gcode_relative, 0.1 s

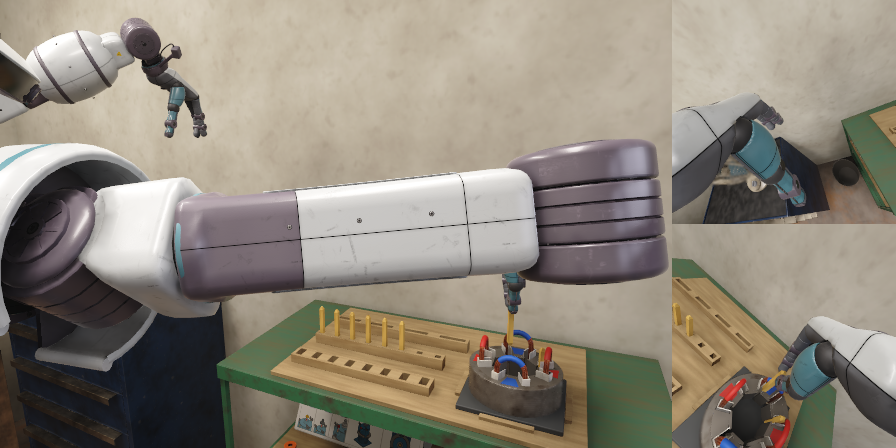R 680 -674 208, 6 1 -100, 100 8 6, 0, tips 21 43 152, 24 69 155, 9 56 79. L 771 180 592, 0 0 -100, -100 0 0, 119, tips 21 14 152, 30 -130 154, 6 -130 154. Base. Camera -310 -597 582, 93 30 -20, 30 -95 -3

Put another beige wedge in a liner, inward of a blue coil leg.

T1 G91 G1 X1.7 Y0.1 Z-3.4 A0.4 B-1.0 C0.0 S0.5
